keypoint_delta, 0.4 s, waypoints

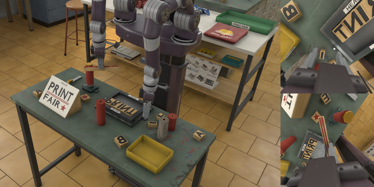R -167 729 1316, 4 99 11, -6 -11 99, 13. L 74 859 1111, -8 99 -8, 4 8 100, 63. Base. Camera 937, 3 56 83, 100 -5 0

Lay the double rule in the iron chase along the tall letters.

R607582450486499512500502485 L521500489560503471445499524 B500500500
